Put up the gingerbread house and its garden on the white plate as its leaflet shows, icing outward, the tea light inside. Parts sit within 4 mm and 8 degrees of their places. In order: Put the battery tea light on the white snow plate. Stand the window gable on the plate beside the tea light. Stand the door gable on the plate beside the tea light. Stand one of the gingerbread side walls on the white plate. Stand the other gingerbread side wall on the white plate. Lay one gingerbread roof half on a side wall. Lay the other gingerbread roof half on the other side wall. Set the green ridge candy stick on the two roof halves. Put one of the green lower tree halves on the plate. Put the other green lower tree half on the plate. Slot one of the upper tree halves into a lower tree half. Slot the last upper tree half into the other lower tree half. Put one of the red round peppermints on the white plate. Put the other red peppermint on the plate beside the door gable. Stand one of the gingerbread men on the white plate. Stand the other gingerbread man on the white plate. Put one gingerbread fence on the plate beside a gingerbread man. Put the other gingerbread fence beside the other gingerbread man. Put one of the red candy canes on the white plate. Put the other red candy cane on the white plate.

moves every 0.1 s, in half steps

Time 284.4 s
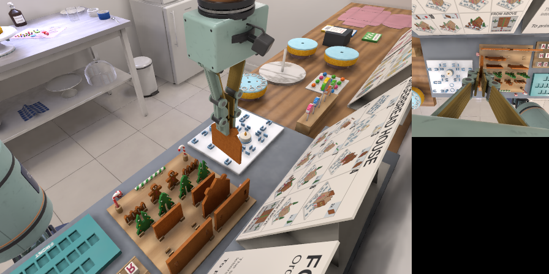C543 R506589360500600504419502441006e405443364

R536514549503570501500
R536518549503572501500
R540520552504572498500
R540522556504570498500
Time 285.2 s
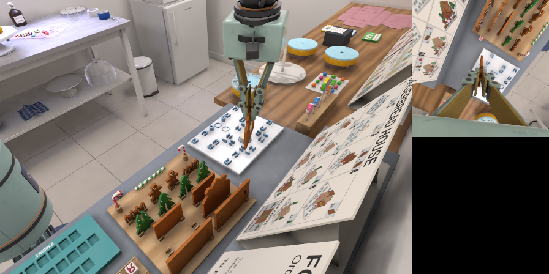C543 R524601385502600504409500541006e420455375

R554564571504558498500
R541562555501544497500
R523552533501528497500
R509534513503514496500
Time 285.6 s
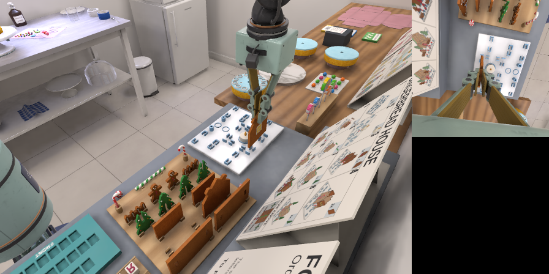C543 R531613395502600503425499566006e430465382

R504522503
R499508498503500496500
R497502499501500497500
hold
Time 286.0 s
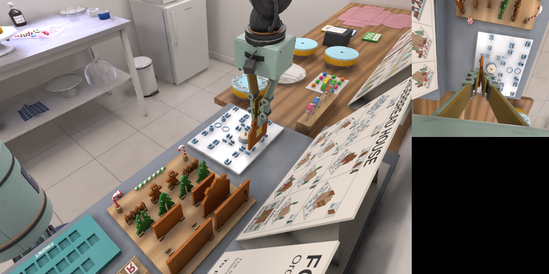C543 R531615395504600504425500567006e430465382

hold
hold
R500504500
R500510500
R500512500
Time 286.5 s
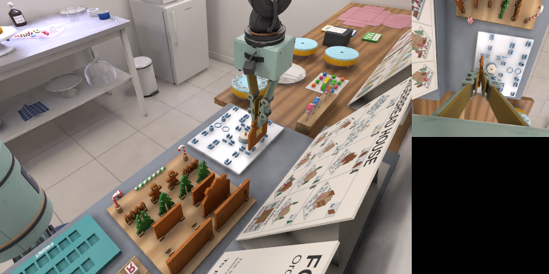C543 R532616395504600504425500567006e430466382

R499510498
R499508498498500501500
R503510501496500502500
R504510504496500504500
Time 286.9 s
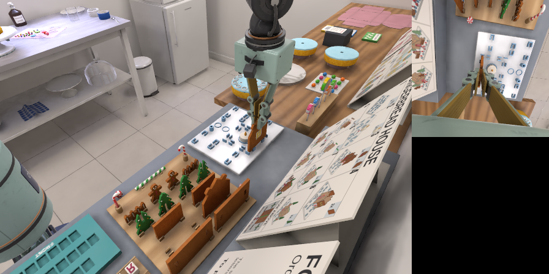C543 R532618395503600503425500566006e432467383

R504510504494500505500
R504508504
R502504504496500502500
hold
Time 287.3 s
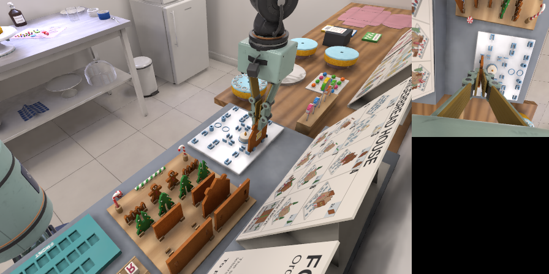C543 R532619396500600500425500566006e434470385

hold
hold
R500502500500500500512
hold
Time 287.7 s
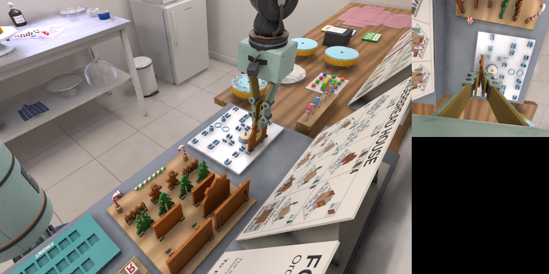C543 R532619396500600500425500567006e434470385

hold
hold
hold
hold
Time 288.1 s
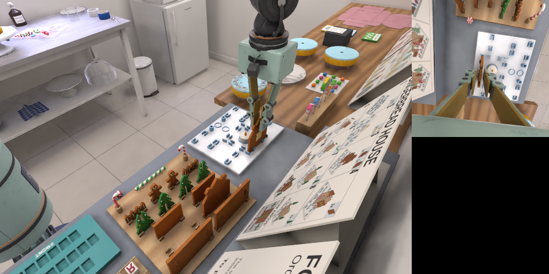C543 R532620396500600500425500567018e434470385

hold
hold
R500488500
R500472500
R500450500
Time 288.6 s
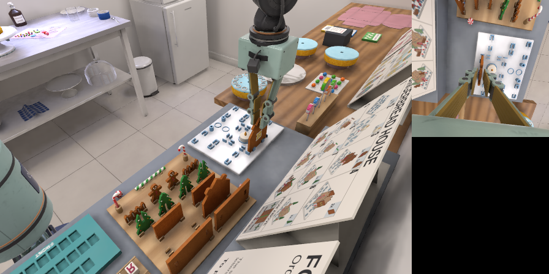C543 R532617396500600500425501567018e433469385

R497438499
R495440494
R488448481
R473460455
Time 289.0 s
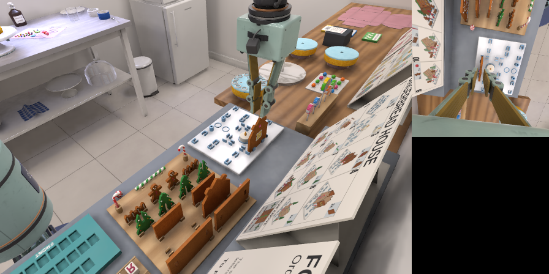C543 R531604393501600500425501567018e428463384

R455468429
R441478411501502502500
R438486404
R437494402
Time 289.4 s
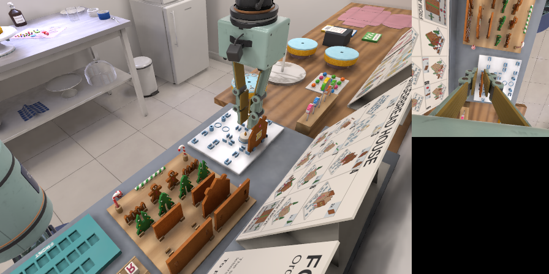C543 R520600377501600500426501567018e419454374

R436498400499502503500
R436506400
R436510400
R441518405497502504500
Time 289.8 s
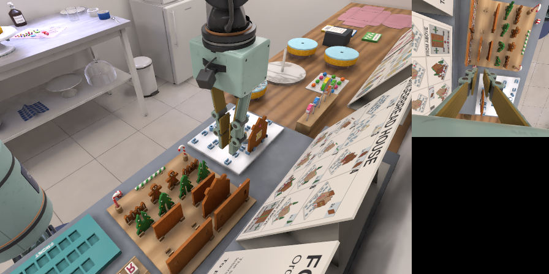C543 R505601353501600501427500568018e410447363

R445524413
R459530438
R477530463
R490524485496500502500
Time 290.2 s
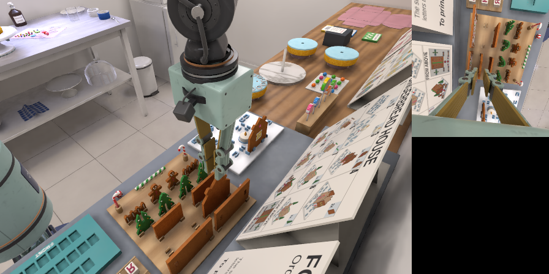C543 R498607342501600501427500568018e408446355

R498518496
R500510500
hold
hold
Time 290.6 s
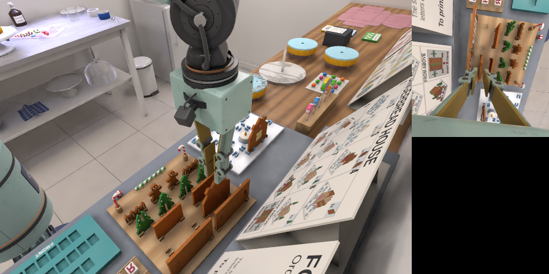C543 R498609341500600500427500568018e409447355

hold
R500510500
R498522501
R500542500
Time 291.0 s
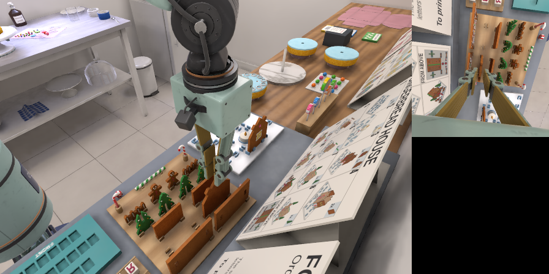C543 R498612341500600500427500568018e410448355

R500552500
R502548499
R500530500
R500512500
